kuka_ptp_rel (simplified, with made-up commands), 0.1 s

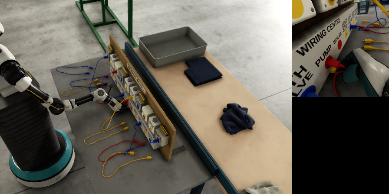R joints 23 22 65 -29 -55 126, 580 -540 14, 72 -14 -68, -20 -98 0, 0, tips 15 37 124, 16 57 124, 6 43 73, -10 40 65, -21 39 58. Torso joints 369. Base. Camera -224 -1583 1506, 48 50 -72, 75 -66 4

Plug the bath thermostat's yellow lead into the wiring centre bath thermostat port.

SET_thumb({thumb_x 0.3, thumb_y 4.7, thumb_z -0.9})
SET_index({index_x 0.9, index_y -4.5, index_z -0.8})
SET_middle({middle_x 0.0, middle_y -0.1, middle_z -2.4})
SET_ring({ring_x 0.0, ring_y -0.1, ring_z -1.8})
SET_little({little_x 0.7, little_y 0.0, little_z -2.3})
